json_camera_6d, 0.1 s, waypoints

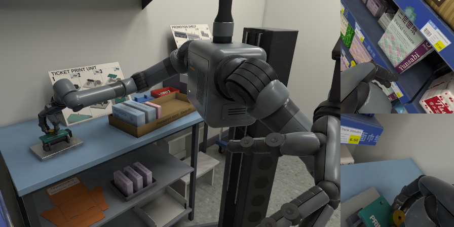R -513 76 1012, 0 92 40, -93 -15 34, 28, tips 14 25 122, 25 66 124, 6 73 124, -14 43 57. L 96 89 288, -91 32 26, -6 -73 68, 96, tips 17 13 122, 29 -106 123, 6 -107 125, -18 -107 121. Camera 542, 0 -92 -39
{"right": {"position": [-0.513, 0.076, 1.012], "rotation": [-0.376, 0.371, -0.849, -0.927, -0.152, 0.344], "gripper": 0.028, "thumb": [0.014, 0.025, 0.122], "index": [0.025, 0.066, 0.124], "middle": [0.006, 0.073, 0.124], "ring": [-0.014, 0.043, 0.057]}, "left": {"position": [0.096, 0.089, 0.288], "rotation": [-0.403, -0.602, -0.689, -0.065, -0.733, 0.677], "gripper": 0.096, "thumb": [0.017, 0.013, 0.122], "index": [0.029, -0.106, 0.123], "middle": [0.006, -0.107, 0.125], "ring": [-0.018, -0.107, 0.121]}}

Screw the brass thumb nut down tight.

{"right": {"position": [-0.513, 0.076, 1.014], "rotation": [-0.368, 0.369, -0.853, -0.930, -0.150, 0.336], "gripper": 0.042, "thumb": [0.016, 0.019, 0.123], "index": [0.026, 0.078, 0.124], "middle": [0.006, 0.077, 0.124], "ring": [-0.014, 0.041, 0.064]}, "left": {"position": [0.096, 0.089, 0.289], "rotation": [-0.407, -0.604, -0.686, -0.056, -0.732, 0.678], "gripper": 0.096, "thumb": [0.017, 0.013, 0.122], "index": [0.029, -0.106, 0.124], "middle": [0.006, -0.107, 0.125], "ring": [-0.018, -0.107, 0.121]}}
